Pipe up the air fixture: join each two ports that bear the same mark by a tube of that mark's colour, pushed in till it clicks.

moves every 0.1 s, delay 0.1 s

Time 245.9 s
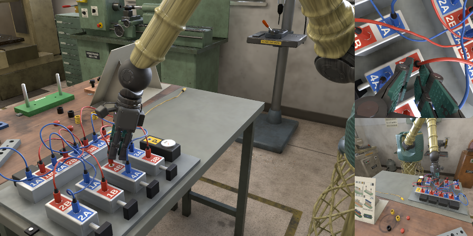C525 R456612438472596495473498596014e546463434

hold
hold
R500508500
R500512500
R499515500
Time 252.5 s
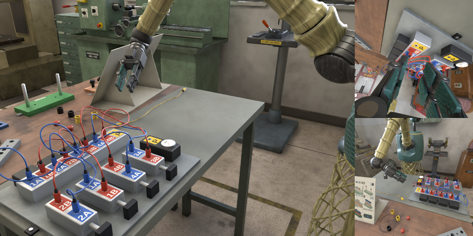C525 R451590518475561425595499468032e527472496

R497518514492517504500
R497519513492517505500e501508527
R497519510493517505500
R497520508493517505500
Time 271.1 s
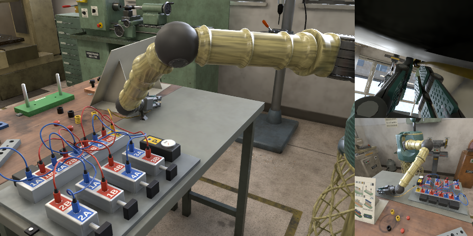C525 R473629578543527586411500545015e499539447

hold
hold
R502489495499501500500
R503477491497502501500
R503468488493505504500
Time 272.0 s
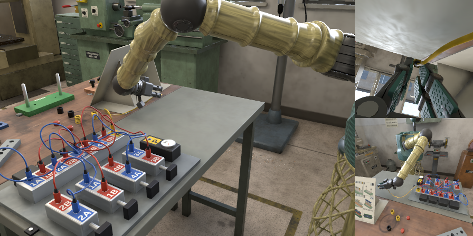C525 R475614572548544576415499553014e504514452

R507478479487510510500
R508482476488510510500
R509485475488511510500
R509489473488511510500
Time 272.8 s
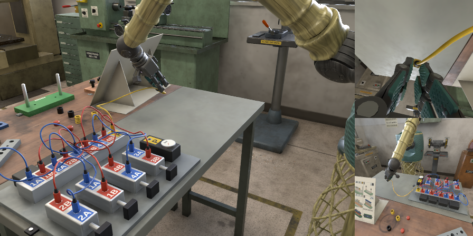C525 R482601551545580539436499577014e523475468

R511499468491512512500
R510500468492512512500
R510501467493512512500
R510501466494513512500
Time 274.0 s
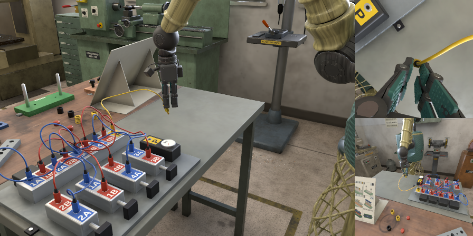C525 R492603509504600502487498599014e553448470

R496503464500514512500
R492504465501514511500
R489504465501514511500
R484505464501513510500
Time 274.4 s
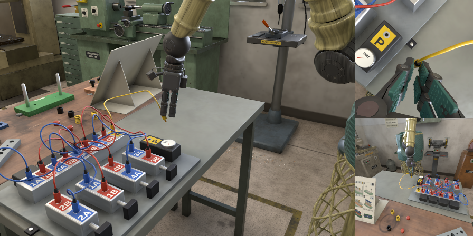C525 R490605491484599504512498599012e557446462

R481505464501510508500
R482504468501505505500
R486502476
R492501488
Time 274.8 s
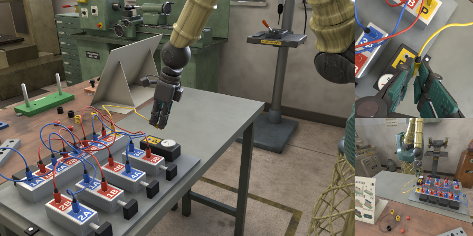C525 R482607476474596509527498596013e557449448

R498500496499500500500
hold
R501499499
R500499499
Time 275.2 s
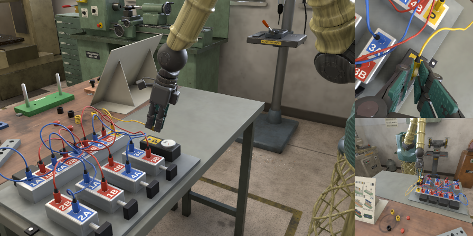C525 R480607473474596509527499596013e557450445

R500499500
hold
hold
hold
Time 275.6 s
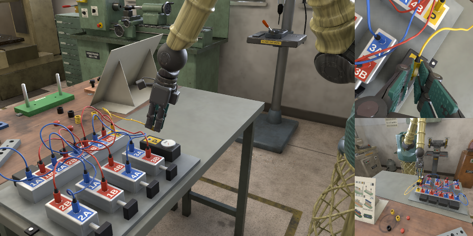C525 R480607473474596509527499596013e557450445

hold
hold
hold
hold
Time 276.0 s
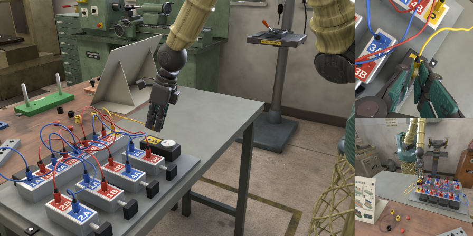C525 R480607473474596509527499596013e557450445

R506500510500499499500
R512500520499498497500e498495519
R517500529498496495500
R519500534498494493500
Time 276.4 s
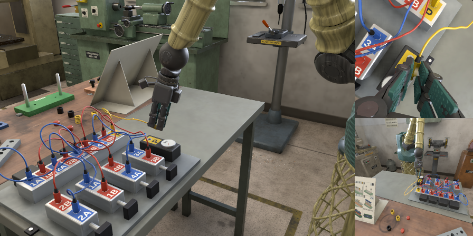C525 R482607476475596508526498597013e556449449

R520501535499494493500
R521501535499494493500
R520502535499494492500
R520503536499494492500
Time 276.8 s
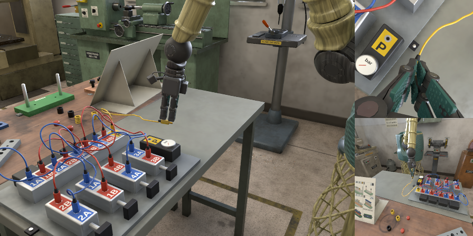C525 R491608492485599503517499599000e555447465

R515504527500495494500
R507502511
R501499501
hold
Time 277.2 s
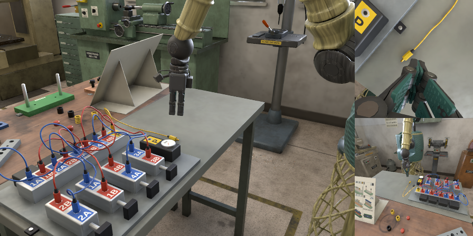C525 R497609504493600501510500600000e554447473

R500499500500500500500
R500500500
hold
hold
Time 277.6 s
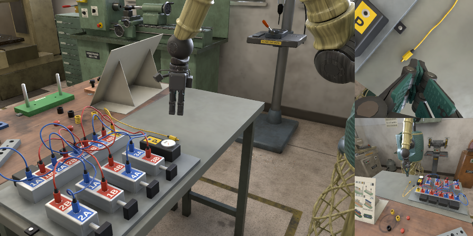C525 R497609503493600501510500600000e554447473

R499501498499503493532
R498504498498506486500
R496505497498507483500
R496504497497507483500
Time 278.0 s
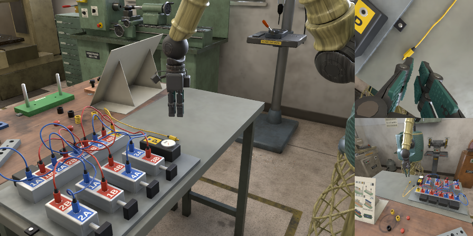C525 R497609503503600500514500599027e549451467

R497503499496507483500
R497503500496507483500
R496504499496507483500
R495504498495507483500
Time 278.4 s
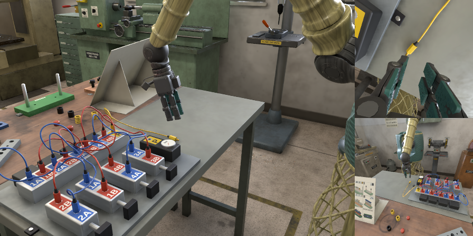C525 R495611502528596493525500597032e538461461

R496504499494507483500
R496504500494508483500
R496504500493508483500
R496505500493507484500e475529520
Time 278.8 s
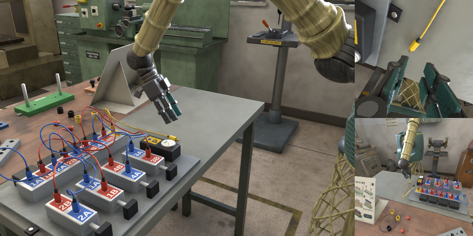C525 R493613502551584481535499593032e526472465

R496505500492507484500e476530521
R496505500492507484500
R496506501492507485500
R496506501491508485500
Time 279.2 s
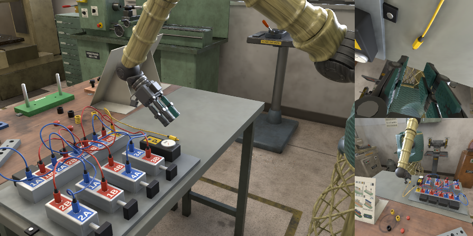C525 R491615502567567466545500589032e515485474

R497506501490508485500
R497507501490507485500
R497508501491507486500
R497508501491507488500
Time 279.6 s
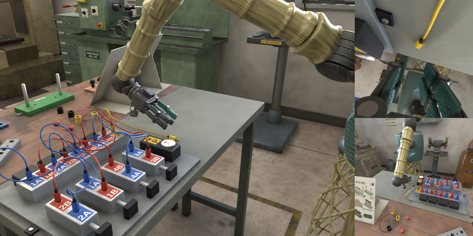C525 R489618502575544451555500584032e508499487

R499505501494504493500
R501501500
hold
hold
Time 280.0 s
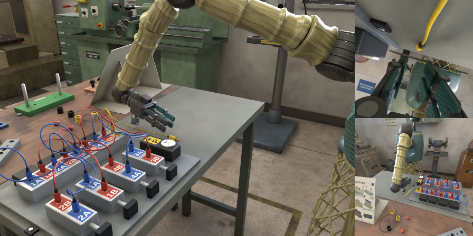C525 R488621503576531443560500580032e505507494

hold
hold
R502498499
hold
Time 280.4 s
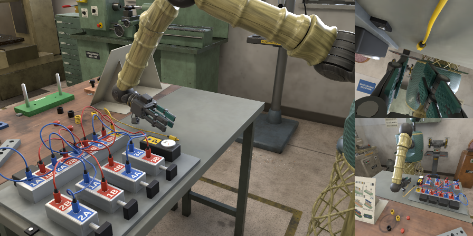C525 R488621503576531443560500580032e505506493

R501500500
hold
hold
hold
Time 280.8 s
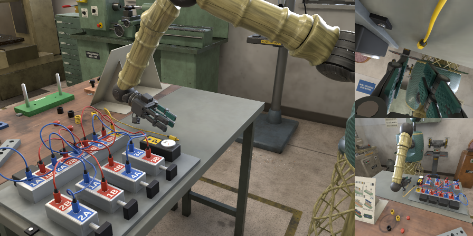C525 R489620502576531443560500580032e505506494

R504505498500500500490
R507510496
R506514496
R504516497501499500500e494514497
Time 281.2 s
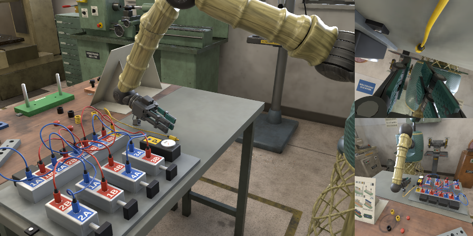C525 R490623502576531443560501580022e505508494

R502515499e494514497
R500512500500500500500e496511500
R500507500
R501503500
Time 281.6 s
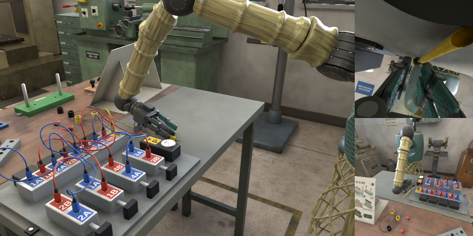C525 R490629501577531444559500581022e502513493

R501503500500500501478
hold
hold
hold
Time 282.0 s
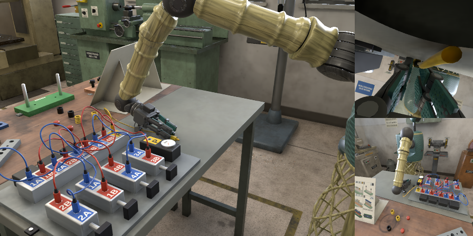C525 R491630502577530444559500581015e502514493

hold
hold
R501492498502500503500
R501481497504499506500
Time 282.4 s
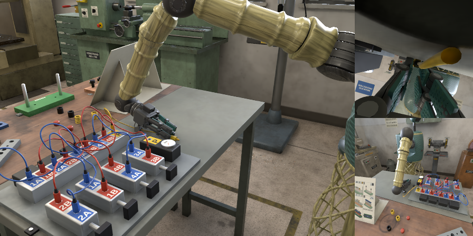C525 R491630502577531444559500581014e502514493

R503476497507497510500
R506476496510496513500
R507478494511495515500
R507479493511495516500e520462468
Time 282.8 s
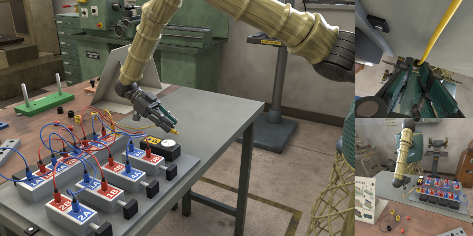C525 R491622501573546450557500582014e508498486

R506480494511495516500
R505481495510495516500
R504483496510495516500
R502485497509495516500
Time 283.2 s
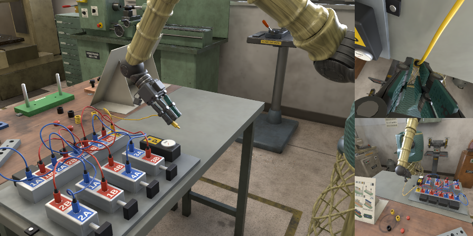C525 R494613499562570464551500586014e519480472

R499487497509496516500
R499487495509496516500
R500485491509495516500e532474470
R500486488508495517500e533476470
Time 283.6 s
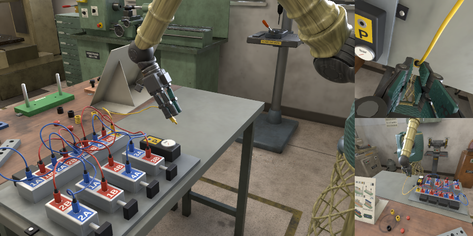C525 R494606497542588480544499590014e532467460

R498490486508496517500
R496494486508496517500
R494498486507495517500
R494500485507496518500
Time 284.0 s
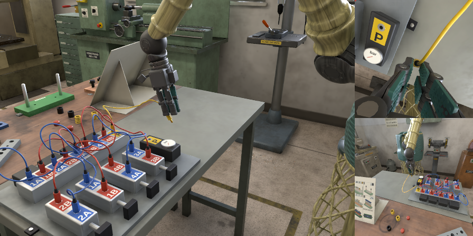C525 R492602491519598494538499593014e546457448

R495502484507496518500
R494503484507496518500
R493504485506495518500
R492505485505495517500
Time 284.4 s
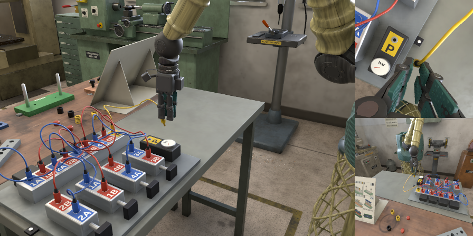C525 R489604484492600505532498595014e556452443

R489505483504496515500
R486505480503498512500
R484506479502499507500
R484506480
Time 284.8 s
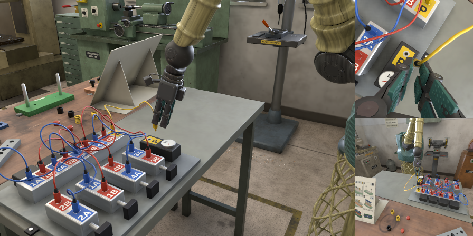C525 R484606477472595510528498596014e559448448

R490503488
R497501496
hold
hold
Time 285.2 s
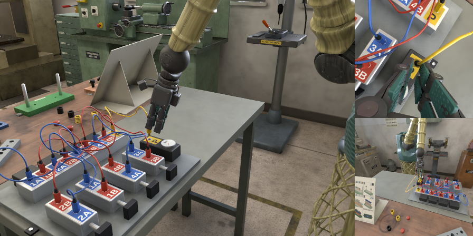C525 R480607472471595510528498596014e557451443

hold
hold
R500500501
R498500502
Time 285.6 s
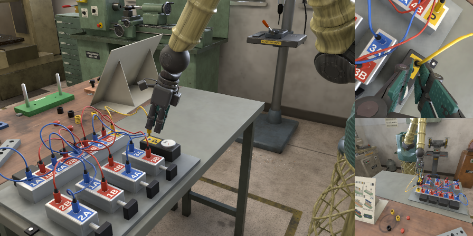C525 R480607472471595510528498596014e557451444

hold
hold
hold
R502503500
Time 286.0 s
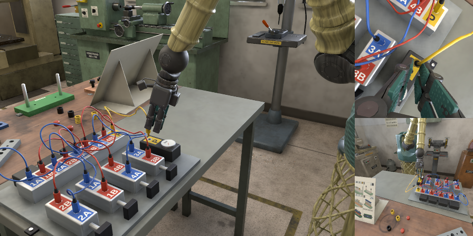C525 R480608473471595510528498596014e557451444

R502506501
R501507501
R501506500
R501505499
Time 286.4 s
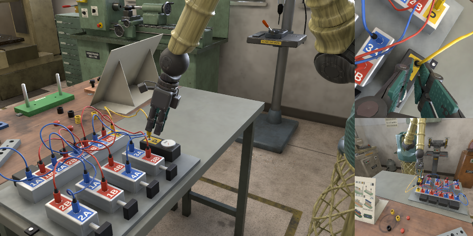C525 R480610473471595510528498596014e555451446

R500504499
R500505500
R500505500
hold
